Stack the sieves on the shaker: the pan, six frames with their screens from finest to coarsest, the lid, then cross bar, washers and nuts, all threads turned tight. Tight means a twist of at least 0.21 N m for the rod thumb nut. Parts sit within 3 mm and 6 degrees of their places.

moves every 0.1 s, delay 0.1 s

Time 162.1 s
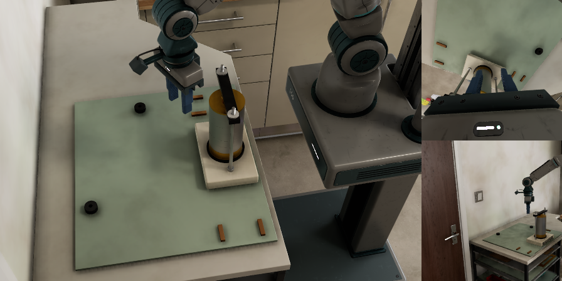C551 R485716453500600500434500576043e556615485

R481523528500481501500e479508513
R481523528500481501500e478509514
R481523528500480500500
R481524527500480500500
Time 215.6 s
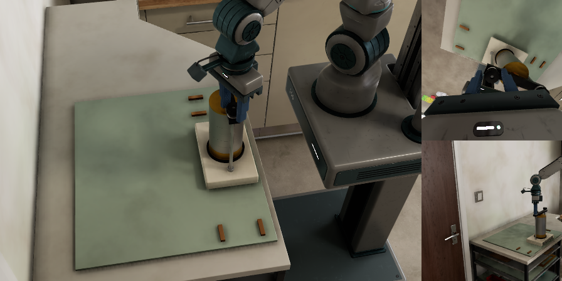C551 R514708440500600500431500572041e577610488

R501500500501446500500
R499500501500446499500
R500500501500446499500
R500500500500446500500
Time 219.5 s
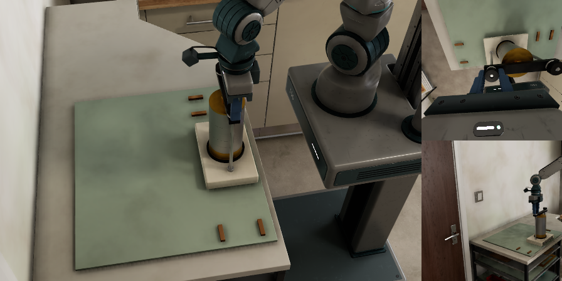C551 R515708440500600500504500600029e578610488

R499501500500554500500
R499501500500554500500
R499501500500553501500
R499501500500554501500
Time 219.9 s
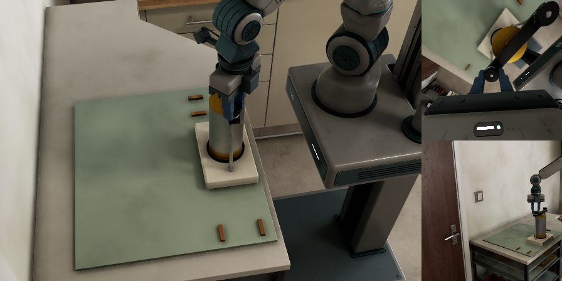C551 R515708440500600500573500568029e578610487

R499501500500554500500
R500501500500554500500
R500501500501554501500
R500501500500554500500
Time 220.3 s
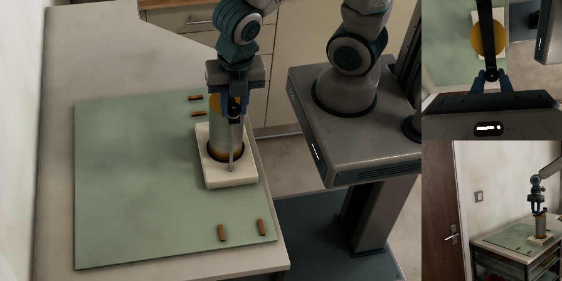C551 R515708440500600500600500497029e578610487

R500501500500550500512
R500501500500532501500
R500501501500513500500
hold
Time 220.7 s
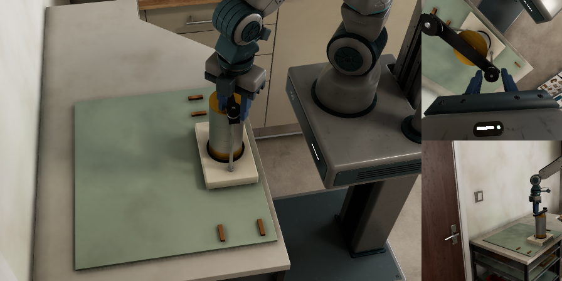C551 R514708440500600500583500444041e578610487

R500500500
hold
hold
R500500500500478500500
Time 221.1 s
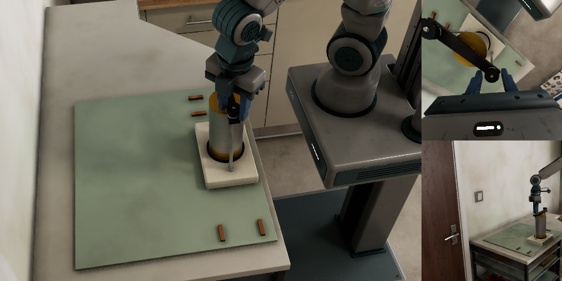C551 R514708440500600500582500442041e578610487

R500500500500456500500
R500500500500446500500
R500500500500446500500
R500500500500446500500
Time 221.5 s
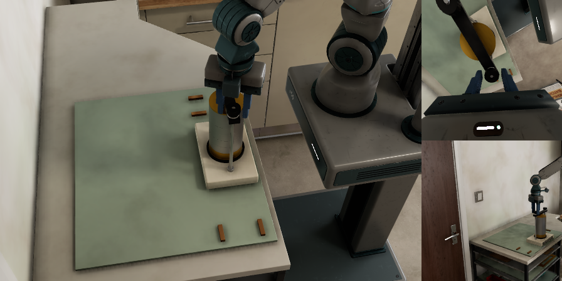C551 R514708440500600500599500488041e578610487

R500500501500446500500
R500500501500446500500
R500500500500446500500
R500500500500446499500e495500504
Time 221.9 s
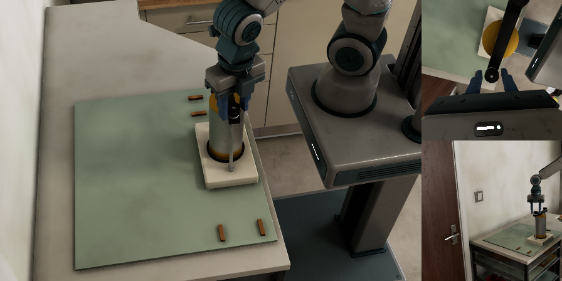C551 R515708440500600500572500569041e578610487

R500500500500446499500
R499500501500446500500
R501500499500446500500
R501500500500446500500
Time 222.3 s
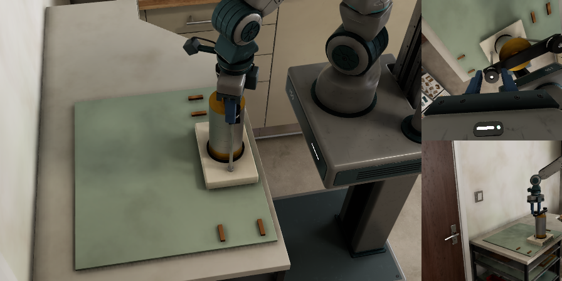C551 R514708440500600500512500599041e577610488

R500500500500446500500e497500504
R500500501500446500500
R499500501500446500500
R500500500500446500500
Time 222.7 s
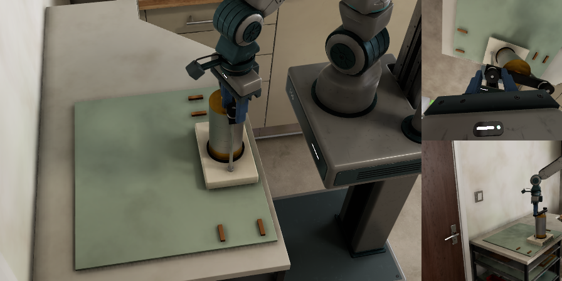C551 R514708440500600500431500572041e576610489

R500500500500446500500e487502516
R500499500501446500500
R499499501500446500500
R500500500500446499500
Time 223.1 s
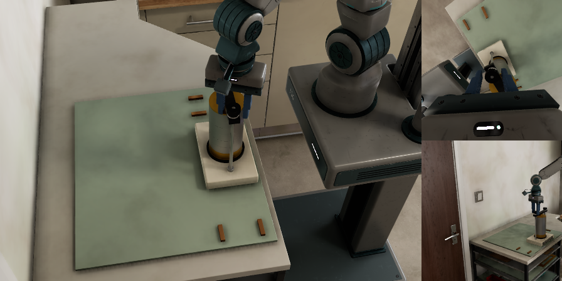C551 R514708440500600500400500502041e568611499

R500500500500446500500
R500500500500446500500
R500500501500447500500
R500500500500447500500e467519526
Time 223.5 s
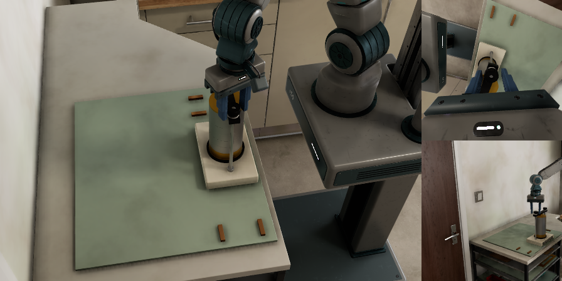C551 R515708440500600500428500431041e553618513

R500500500500446500500
R500500500501446500500
R500500500501450500500
R499500500500468500500
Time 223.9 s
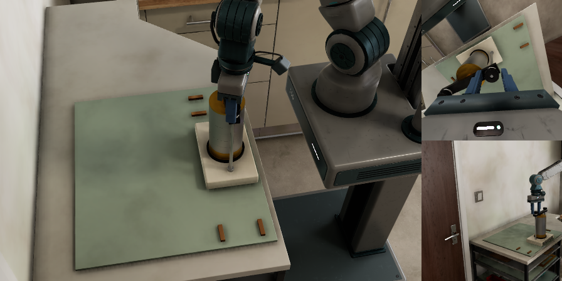C551 R514708440500600500498500400041e539627521

hold
hold
R501500500500501500460
R500500500
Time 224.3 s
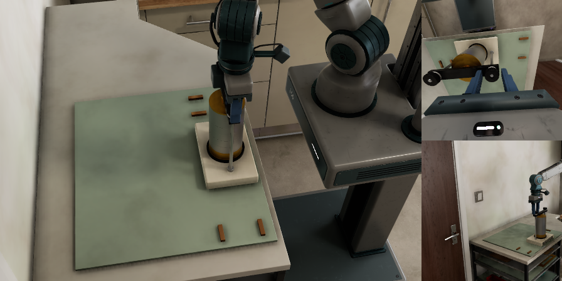C551 R514708440500600500517500401038e537629523

hold
hold
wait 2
R500500500500521500500
R500500500500543500500
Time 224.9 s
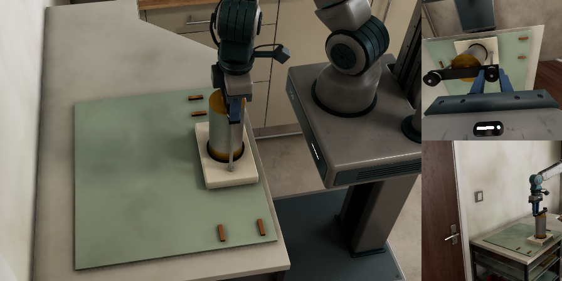C551 R514708440500600500514500401028e538628522

R500500500500554500500
R500500500500554500500
R500500500500554500500
R500501500500554500500e538479468
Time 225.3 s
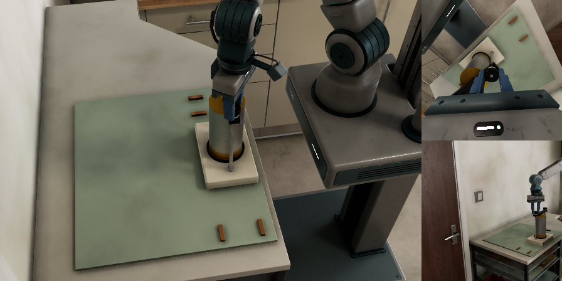C551 R514708440500600500442500419028e553618513

R500501499500554501500
R500501499501554501500
R500501499500554500500
R500501499500554501500
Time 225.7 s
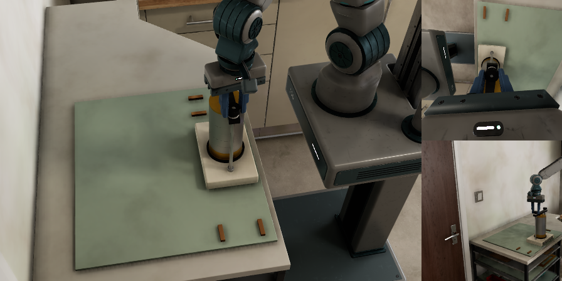C551 R515708441500600500401500484028e568611499

R500501499500554501500
R500501499500553500500
R499501499500553500500
R499501499500554500500
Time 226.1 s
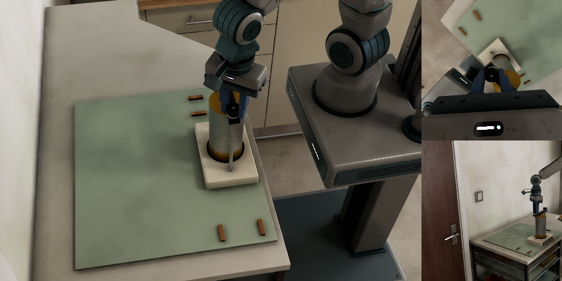C551 R515708441500600500414500550028e576610490

R499501499501554501500
R499501499501554501500
R499501499500553500500
R499501500500553500500
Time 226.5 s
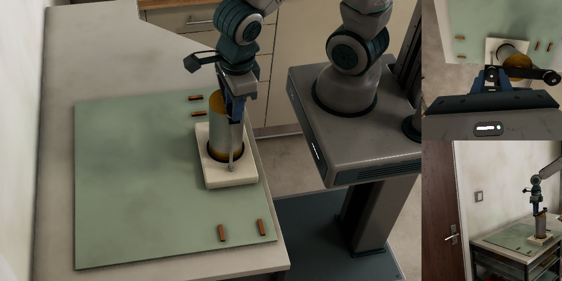C551 R515708440500600500484500599028e577610488

R499501500500554500500
R499501500500554501500
R499501500500554501500
R499501500500554500500
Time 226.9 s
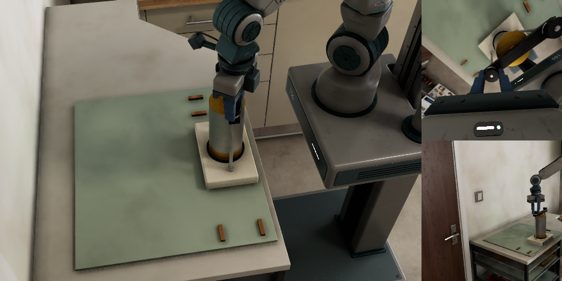C551 R515708440500600500558500581028e577610488

R499501500500554500500
R499501500500554500500
R499501500500554501500
R500501501500554501500
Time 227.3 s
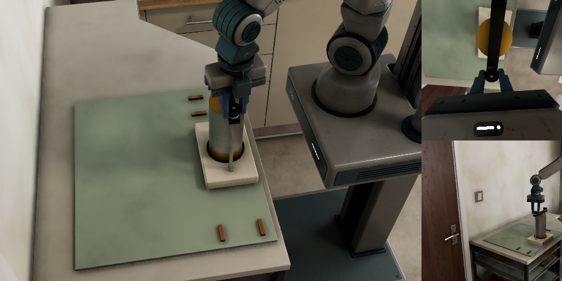C551 R515708440500600500597500526028e577610488

R500501501500554501500
R500501501501550501513
R500501501501532500500
R500501501500513500500
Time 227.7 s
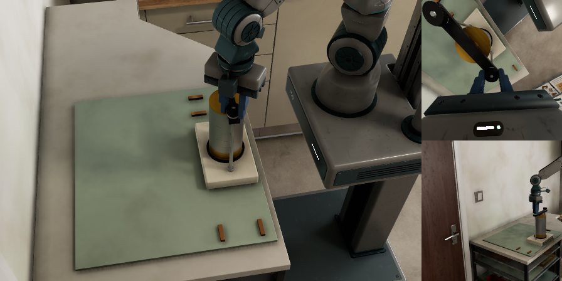C551 R514709440500600500584500446041e577610488

hold
hold
hold
hold
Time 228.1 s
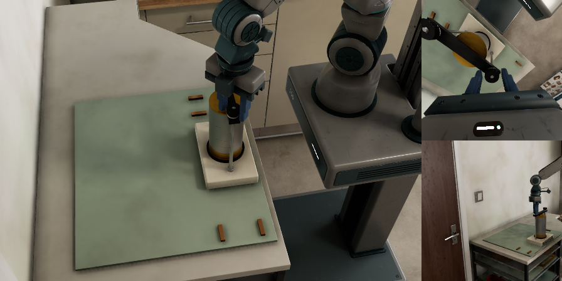C551 R514709440500600500581500442041e577610487

R500500500500478500500
R500500500500456500500
R500500500500446500500
R500500500500446500500
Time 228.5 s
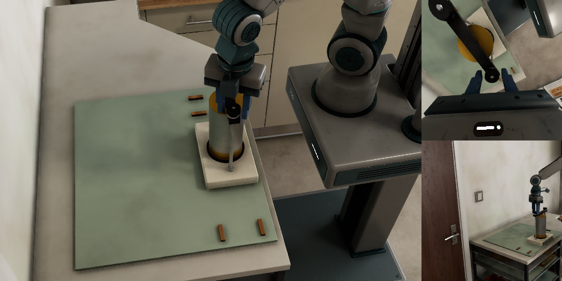C551 R514709440500600500598500479041e577610487

R500500500500446500500
R500500500500446500500
R500500500500446500500
R500500500500446500500e497500503
